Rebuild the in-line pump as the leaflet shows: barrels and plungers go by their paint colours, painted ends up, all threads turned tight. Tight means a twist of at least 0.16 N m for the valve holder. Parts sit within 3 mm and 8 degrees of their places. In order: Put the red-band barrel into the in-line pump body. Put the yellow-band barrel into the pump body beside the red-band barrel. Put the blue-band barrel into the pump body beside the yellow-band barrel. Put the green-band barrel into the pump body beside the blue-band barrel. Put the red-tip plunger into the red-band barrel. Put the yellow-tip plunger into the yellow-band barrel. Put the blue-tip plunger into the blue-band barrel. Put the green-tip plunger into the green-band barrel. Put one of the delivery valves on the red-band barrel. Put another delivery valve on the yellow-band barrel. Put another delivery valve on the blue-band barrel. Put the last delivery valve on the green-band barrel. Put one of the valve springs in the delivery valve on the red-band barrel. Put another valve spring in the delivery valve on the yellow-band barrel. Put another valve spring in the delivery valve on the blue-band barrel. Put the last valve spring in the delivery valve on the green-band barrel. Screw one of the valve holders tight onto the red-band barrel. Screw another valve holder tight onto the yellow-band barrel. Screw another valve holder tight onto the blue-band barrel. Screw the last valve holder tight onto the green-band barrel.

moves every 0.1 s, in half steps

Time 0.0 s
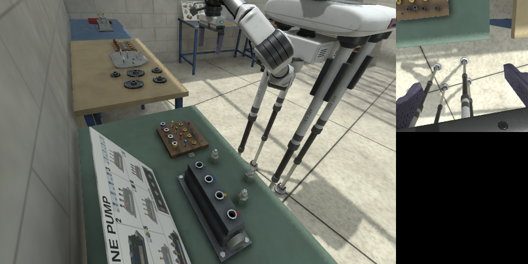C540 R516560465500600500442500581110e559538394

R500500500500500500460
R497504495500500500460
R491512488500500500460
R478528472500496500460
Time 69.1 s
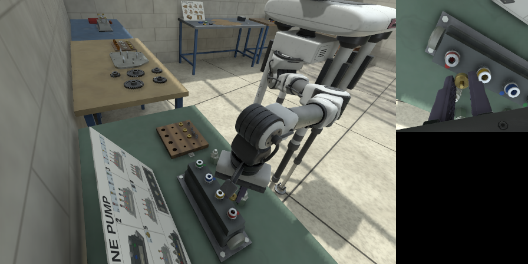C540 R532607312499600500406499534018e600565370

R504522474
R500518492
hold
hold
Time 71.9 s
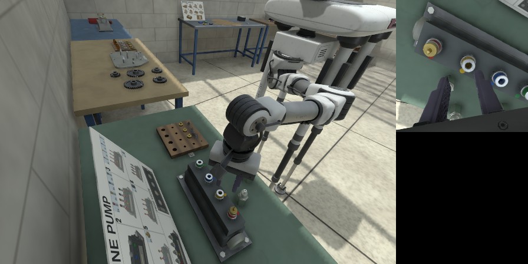C540 R528607325500600499408500539033e604565370

R468504605502512500500
R468510605500512500500
R465512607500514500500
R466516605502514500500
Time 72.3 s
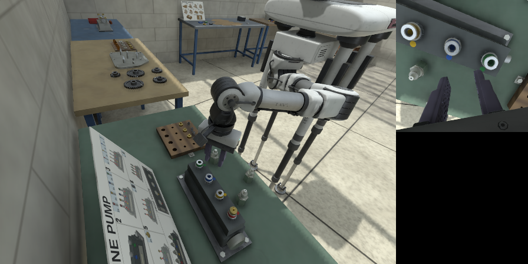C540 R521609348500600498412501548033e607564370

R468520604502512500500
R468522604502512500500
R468522605502514500500
R468526604502514500500
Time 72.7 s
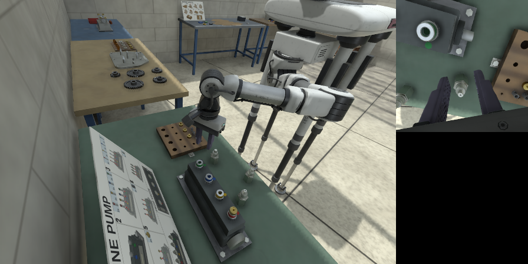C540 R513614371500600499417500556033e603565370

R469528602500514500500
R467532601500514500500e457518498
R469534602502512500500
R469540598502512500500
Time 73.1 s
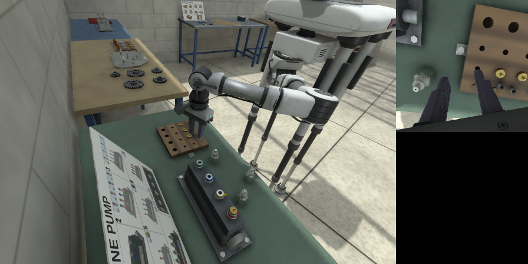C540 R506622393500600499423500564033e594568369

R470544594500512500500
R475554583500512500500
R479560567502510500500
R487560540
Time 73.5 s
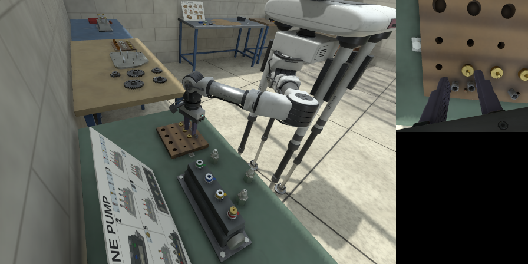C540 R501634409500600499429500570033e583573371

R494554517500502500500
R499542504
R500528502
hold
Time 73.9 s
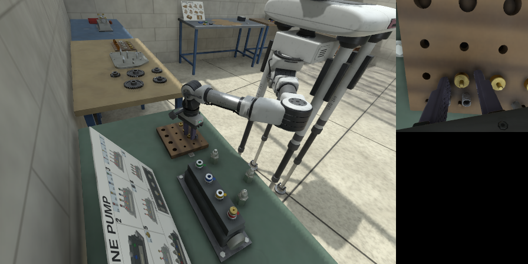C540 R500642410500600499429501570033e580578371

R500502500
hold
hold
R500500498500500500478
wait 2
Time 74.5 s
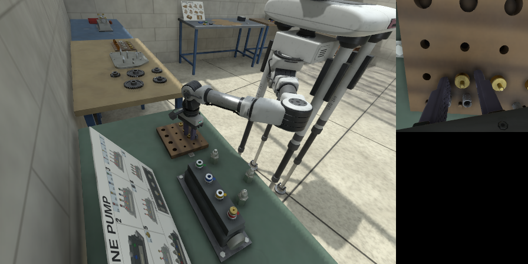C540 R501642410500600499429500570033e581578371

R502500500
hold
R500500500
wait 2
R500492500500500500490
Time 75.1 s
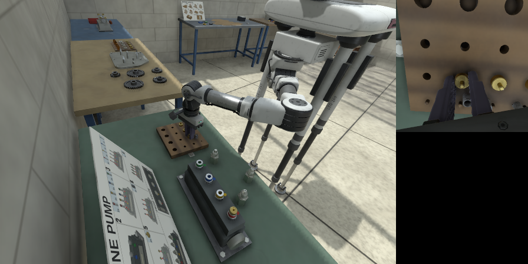C540 R501642410500600499429500570019e581578371

R500480500
R503462488
R509444469500498500500
R514434446500496500500
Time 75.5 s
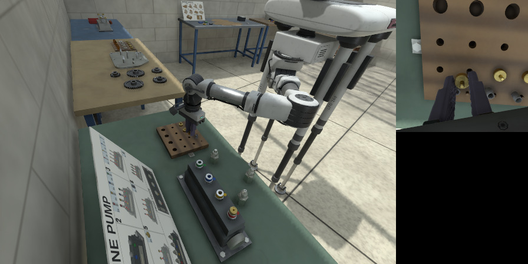C540 R502632406499600499428500570018e583574371

R521436425500496500500
R524444411500496500500
R526450405500494500500
R527456401500494500500
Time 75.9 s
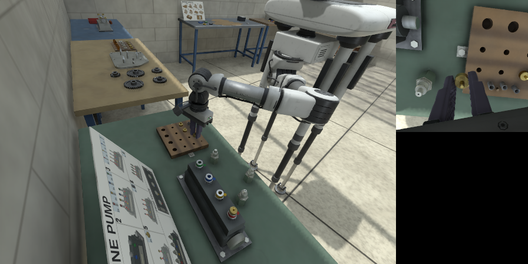C540 R507621389499600499426500567018e594568369

R529460402500496498500
R527464400500496500500
R527466400498494500500
R528470398498494500500
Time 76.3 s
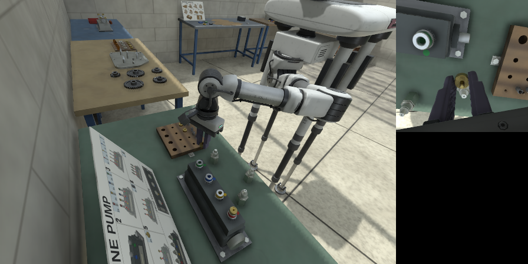C540 R513613367499600500424500565018e602566369

R528472398498496500500
R528476398500496500500
R528480398500494500500
R528484398498494500500
